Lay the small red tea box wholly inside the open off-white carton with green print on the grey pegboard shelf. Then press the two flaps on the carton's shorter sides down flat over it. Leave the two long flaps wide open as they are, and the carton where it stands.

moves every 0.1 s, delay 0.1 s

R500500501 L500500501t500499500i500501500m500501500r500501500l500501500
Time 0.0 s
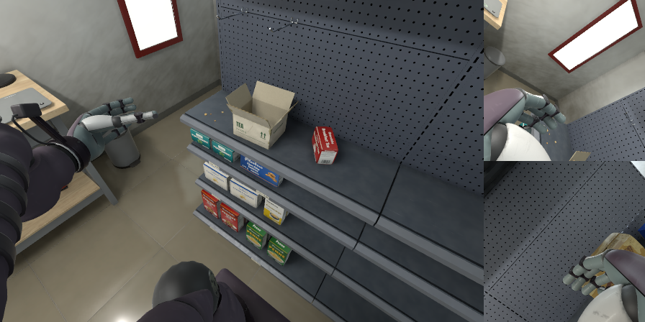C546 R645585254471510595596503528114t515476637i521609641m504609641r487610636l472611618e561535187 L446571352573506569567475431114t515524637i521391641m504391641r487390636l472389618e476545225

L506503504500503503500t500496502i500505500m500505500r500505500l500504502
L515507509499506507500t500495502
L525511515498511512500t500494502i500505500m500505500r500505500l500506502
L533514519498514516500t500497501i500501500m500501500r500505500
L538516521498517518500t500492502i500505500m500503500
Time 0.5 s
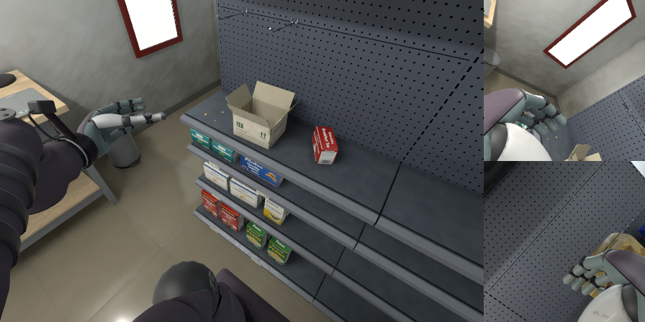C546 R646586254471510595596503528114t515476637i521609641m504609641r487610636l472611618e561535188 L454575356579517560562482424106t515518640i521397641m504396640r488398636l472397621e472544227

L540517522498518519500t500499500i500501500m500501500r500502500
L540516521499518520500t500492502i500505501m500503500
L539516521500518520500t500502499i500501500m500501500
L539515520501519519500t500495501i500505500m500502500
L538515520501519518500t500505498i500499499
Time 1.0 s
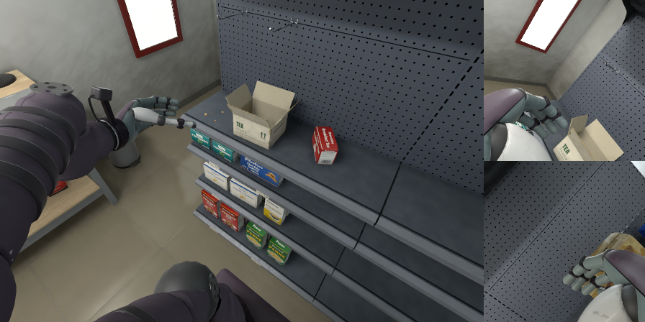C546 R646586254471510595596503528114t515476637i521609641m504609641r487610636l472611618e561535187 L469582362583537541546494412098t515513641i521402641m504399640r488399636l472397621e463541234

L537515519502519518500t500504499i500498500
L538514519502519518500e486489532
L538514518503520518500e488490533
L538514518504520518500
L538514518504520517500
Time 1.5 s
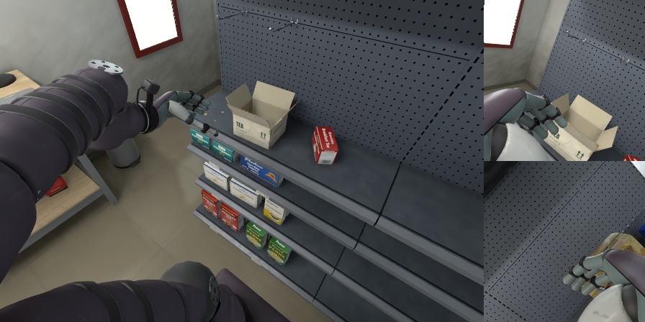C546 R646586254471510595596503528114t515476637i521609641m504609641r487610636l472611618e561535187 L483589369580557520521505402102t515517640i521399641m504400640r488399636l472397621e457537247

L538514518505520517500
L538514518505520516500
L539514518506520516500
L539514518506520515500
L540514518507521515500
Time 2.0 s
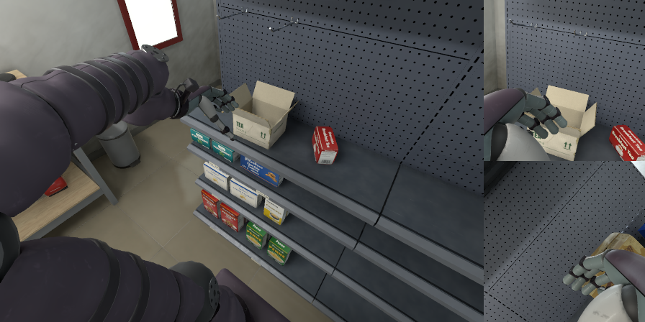C546 R646585254471510595596503528114t515476637i521609641m504609641r487610636l472611618e561535187 L497595375568573504492513401102t515517640i521399641m504400640r488399636l472397621e453534261

L540515518507521515500
L541515518508521514500
L542515518508521514500
L543515518509521513500
L543515519509521513500
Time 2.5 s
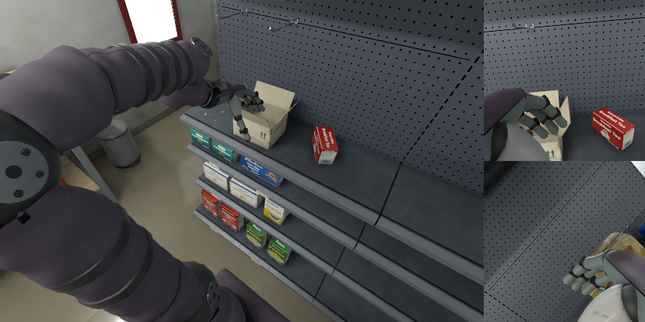C546 R646585254471510595596503528114t515476637i521609641m504609641r487610636l472611618e561535187 L513602382552585494461518410102t515517640i521399641m504400640r488399636l472397621e453533279

L543516519509521513500
L544516519509522513500
L545516519510522512500
L546517520510522511500
L547517521510522511500
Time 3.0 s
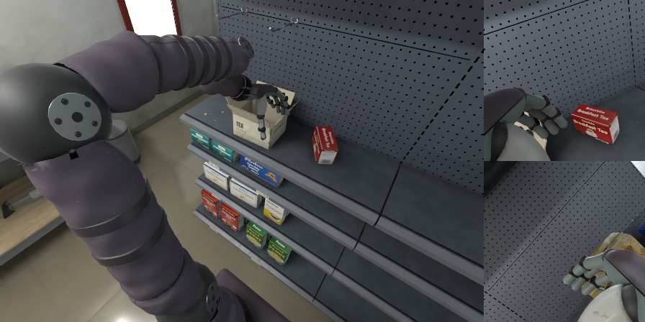C546 R646585254471510595596503528114t515476637i521609641m504609641r487610636l472611618e561535187 L529609389534594492433518428102t515517640i521400641m504400640r488399636l472397621e456535298

L548518521510522511500
L548518521511522511500
L549518521511522510500
L549518521511522509500
R499499499 L550519522511522509500
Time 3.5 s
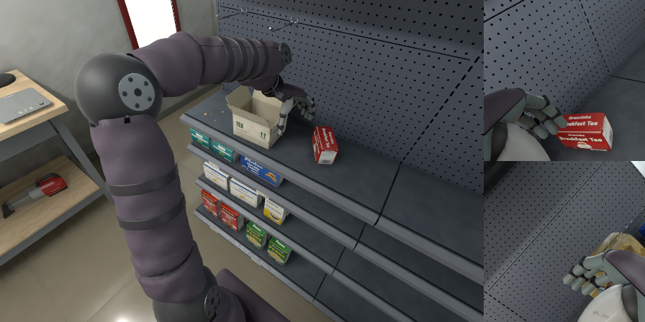C546 R646585254471510595596503528114t515476637i521609641m504609641r487610636l472611618e561535187 L547616398518598497412514454102t515517640i521400641m504400640r488399636l472397621e465541317

L551520523512522509500
L551520523512522509500
L551520523512522508500
L551520523512522508500
L551520523512522508500
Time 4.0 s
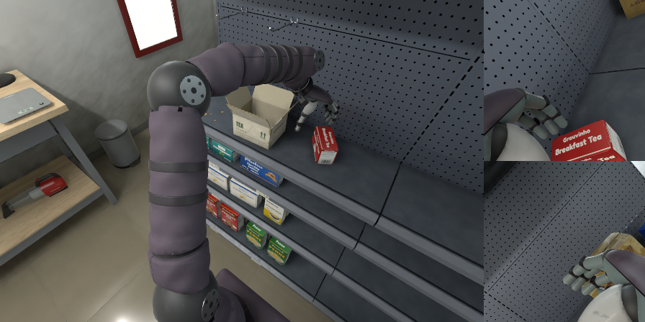C547 R643585257471510595596503529114t515476637i521609641m504609641r487610636l472611618e558534189 L563624410506599508402507484102t515517640i521400641m504400640r488399636l472397621e477552336

L547518521511521507500
L539516518509518506500
L528511512507513504500
hold
L506503503
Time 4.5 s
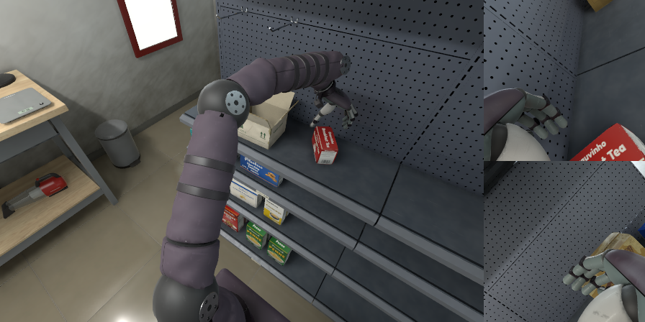C547 R643585256471510595596503529114t515476637i521609641m504609641r487610636l472611618e558534189 L577630418501598518400500507102t515517640i521400641m504400640r488399636l472397621e490564344

hold
L500500500
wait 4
L498498499
hold
hold
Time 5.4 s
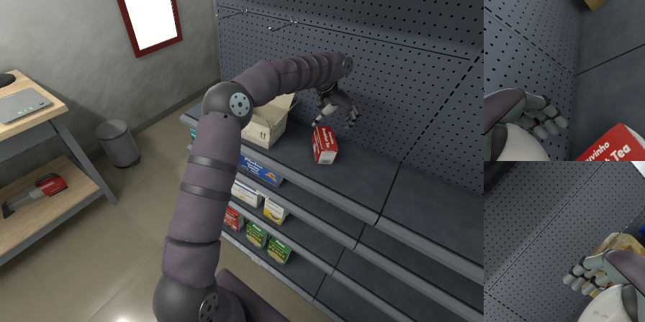C547 R643585256471510595596503529114t515476637i521609641m504609641r487610636l472611618e558534189 L578630418501598519400500507102t515517640i521400641m504400640r488399636l472397621e491564345

hold
L499501499t500499500m500501500r500501500l500501500
L500513499t500495500i500504500m500505500r500505500l500505500
L502528498
L503544498500499500500t500496500i500504500m500505500r500505500l500504500
L504551498t500496500i500504500m500505500r500505500l500504500
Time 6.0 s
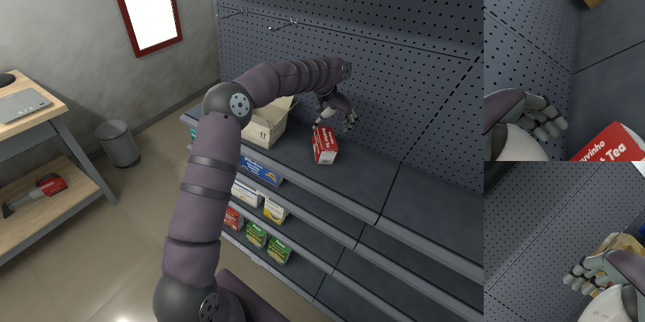C547 R643585257471510595596503529114t515476637i521609641m504609641r487610636l472611618e558534189 L578637418501598519400500507093t515512640i521403641m504405640r488404636l472402621e491565346

L503548499t500496500i500504500m500505500r500505500l500504500
L502539499t500497500i500504500m500505500r500505500l500504500
L500526499t500497500i500505500m500505500r500505500l500504500
Lt500496500i500505500m500505500r500505500l500504500
Li500505500m500505500r500505500l500504500
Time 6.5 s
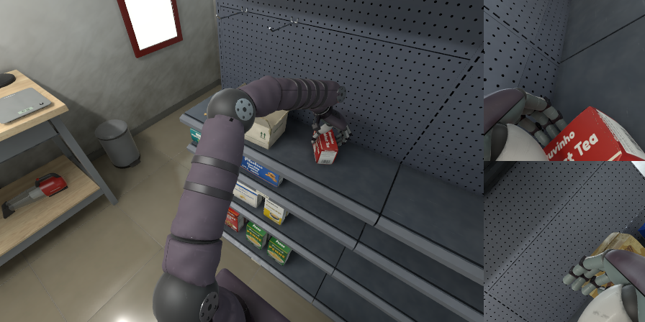C547 R643585256471510595596503529114t515476637i521609641m504609641r487610636l472611618e558534189 L579651418501598519400500507079t515506640i521411641m504413640r488412636l472409621e492570348

Lt500496500i500505500m500505500r500505500l500504500
Lt500496500i500505500m500505500r500505500l500504500
Lt500496500i500505500m500505500r500505500l500504500
Lt500496500i500505500m500505500r500505500l500504500
Lt500501500i500505500m500505500r500505500l500504500
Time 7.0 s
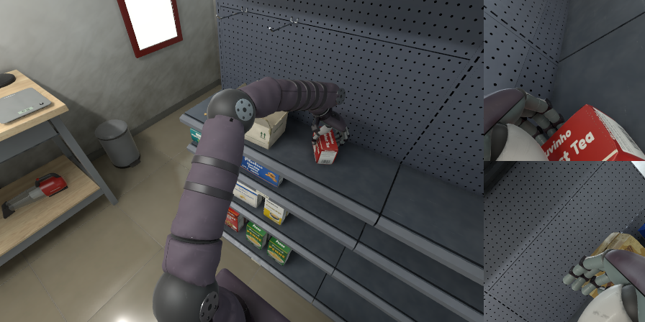C547 R643585256471510595596503529114t515476637i521609641m504609641r487610636l472611618e558534189 L579652418501598519400500507066t515501640i521419641m504421641r488420636l472416621e492570348

Li500505500m500505500r500505500l500504500
Li500505500m499500500r500505500l500504500
Li500505500m500498500r500505500l500504500
Li500505500r499500500l500504500
L499497499t499493500i500502499m500503499r500501500l500506500
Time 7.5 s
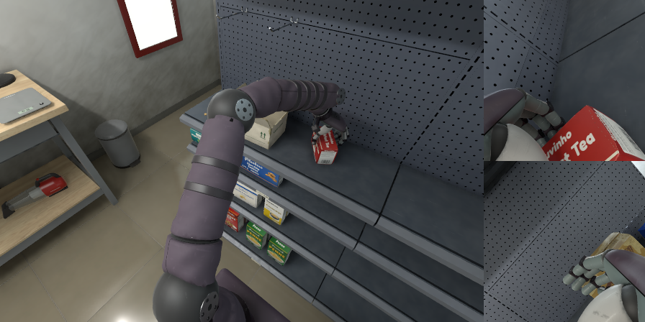C547 R643585256471510595596503529114t515476637i521609641m504609641r487610636l472611618e558534189 L579652418501598519400500507065t516503640i521425641m504421641r487425636l472422621e492570348

L497483497500499500500t500483500i500506498m500506499r500502499
L495467494500497500500t500475499i500511497m500508498r501503499
L491448489500495500500t500476498i499514497m500507498r500504499
L486436486500493500500t499474497i499518496m500511498
L480429489500490500500l500502500
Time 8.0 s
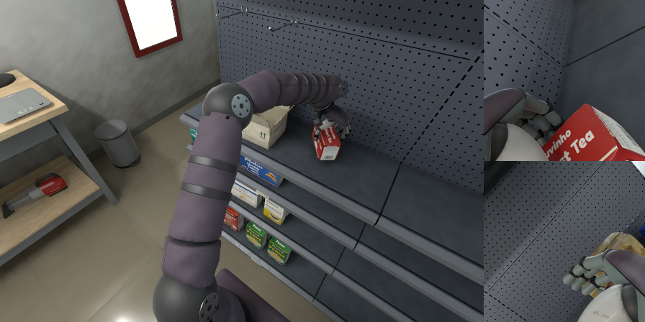C547 R643585256471510595596503529114t515476637i521609641m504609641r487610636l472611618e558534189 L577639415500598519400500502059t517498640i521424640m504424640r487425636l472426621e490562343

L476427495500487500500r501505499
L472429505500484500500
L468432513500482500500
L461441522500479500500
L455450527500477500500t497475497l501502499
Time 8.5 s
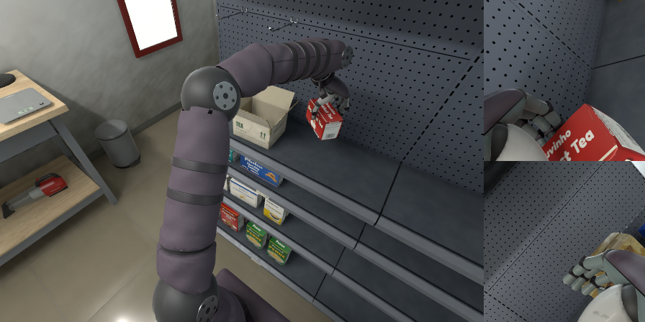C547 R643585257471510595596503529114t515476637i521609641m504609641r487610636l472611618e558534189 L565611418496598519402500478059t517498640i521424640m504425641r488425636l472426621e484551334

L448464531500475500500e485490491
L445476533500474500500
L443488535500474500500
L442495536500474500500
L441499536501473500500
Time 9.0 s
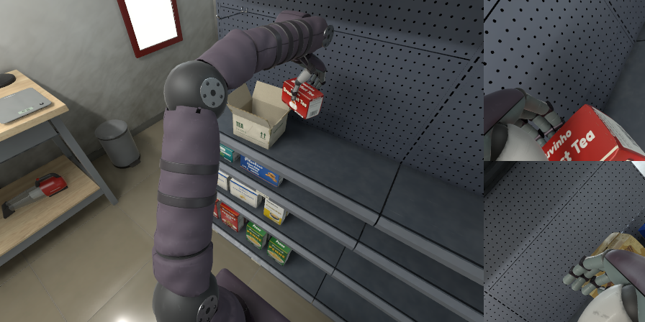C547 R643585257471510595596503529114t515476637i521609641m504609641r487610636l472611618e558534189 L546604430491598516414500449059t517498641i520425640m504425641r488426636l473427620e479549331

L441500536501473500500t496475497i500517497l500501500
L442501535501474500500
L444501534500475500500
L452501530500479501500
L461500524500483501500
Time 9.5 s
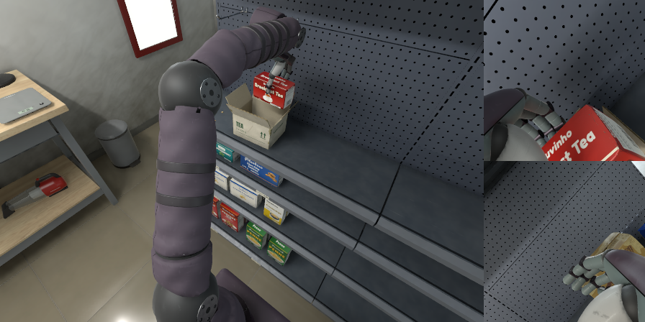C547 R643585257471510595596503529114t515476637i521609641m504609641r487610636l472611618e558534189 L523604443486598512436500423059t516499641i521425641m504425641r488426636l473427620e478550333

L475500515501489501500
hold
hold
hold
hold
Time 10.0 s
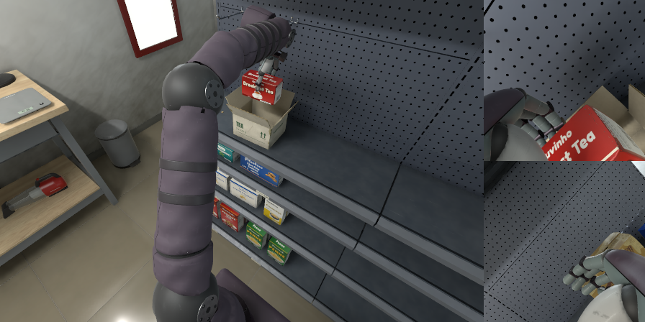C547 R643585256471510595596503529114t515476637i521609641m504609641r487610636l472611618e558534189 L517605447484598511444500417059t516499641i521425641m504425641r488426636l473427620e478550334

L499512500
L499527500
L499545500
L499555501
L500560500t495475497m501510498r500504500l499501500
L499561500
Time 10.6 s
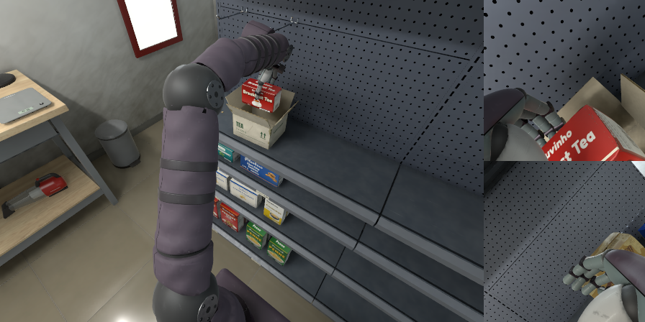C547 R643585257471510595596503529114t515476637i521609641m504609641r487610636l472611618e558534189 L517621448484598511444500417059t516499641i521425641m504425641r488425636l473426620e479552335

L500560499
L499558499
L500552498
L499543499
L499535498
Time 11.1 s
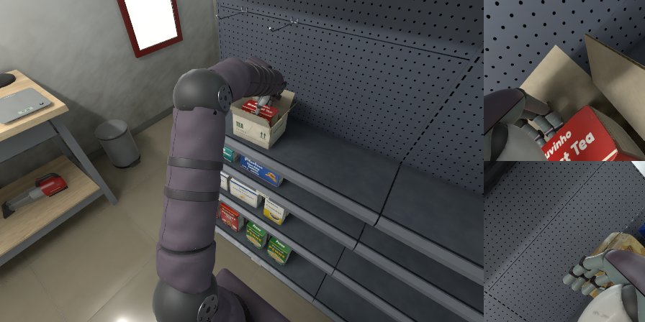C547 R643585256471510595596503529114t515476637i521609641m504609641r487610636l472611618e558534189 L517641448484598511444500417059t515499641i521425641m504425641r487425637l472426621e482556339

L499527499
L499518499t498475497r500505499l501502500
hold
L500503499
hold
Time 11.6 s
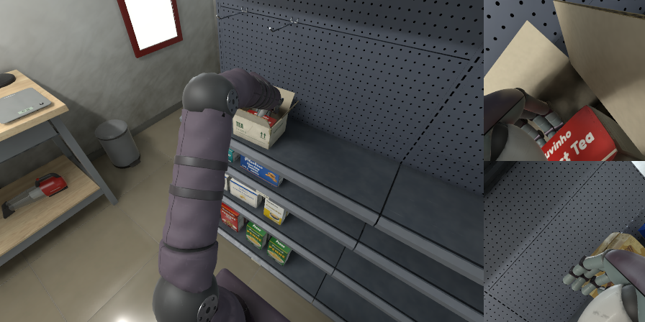C547 R643585256471510595596503529114t515476637i521609641m504609641r487610636l472611618e558534189 L517650448484598511444500417059t515499641i521425641m504425641r487425637l473425621e484558341

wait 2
Lt499487499i500508498m500505498r500503499l500501500
Lt501500500i500500501m500501500r500501500l500501500
Lt500502500i500498500m500498500r500498500l500498500
Lt500504500i500496500m500496500r500496500l500496500
Lt500507499i500490499m500490500r501492500l500487500
Lt500505499i500490499m500490500r500490499l500487500
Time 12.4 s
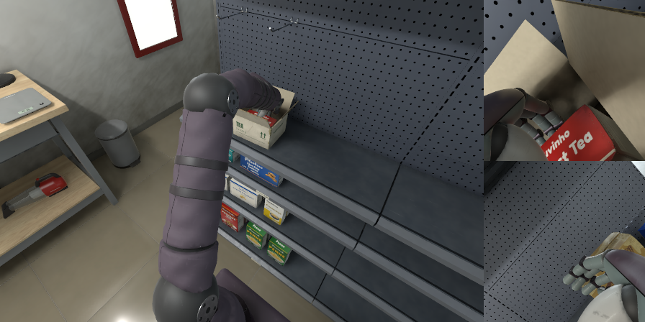C547 R643585257471510595596503529114t515476637i521609641m504609641r487610636l472611618e558534189 L517651448484598511444500417070t515504640i521419641m504419641r487420637l472419621e484558341

Lt500499499i500495499m500495499r500493499l500492500
Lt500496500
Lt500496500
Li500501500r500501500
hold
hold
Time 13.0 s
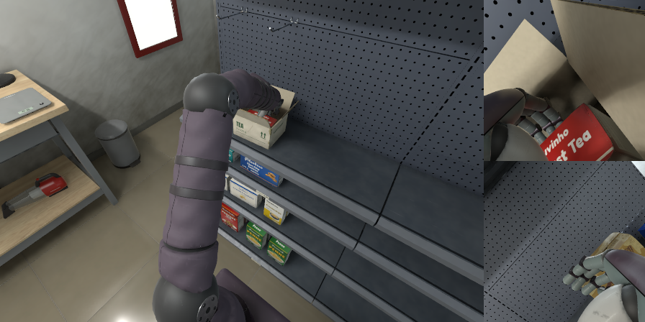C547 R643585256471510595596503529114t515476637i521609641m504609641r487610636l472611618e558534189 L517651448484598511444500417072t515502640i521414640m504415640r487414636l472411621e484558341

L499491499500500499500
L499478499
L500461499502500497500m500499501
L501447498503501496500
L505441495506501493500
L512442491509501489500m500501500
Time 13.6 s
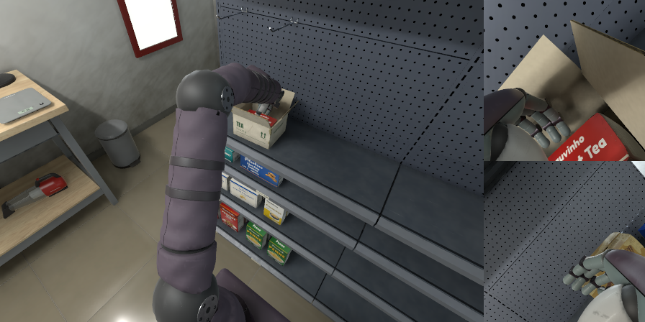C547 R643585256471510595596503529114t515476637i521609641m504609641r487610636l472611618e558534189 L518639448487598513444504417073t515502640i521414640m504414641r487414636l472411621e480553337

L519449488512502486500
L524457486514502484500
L527464485515502483500
L528469485516502482500
L528471484516502482500
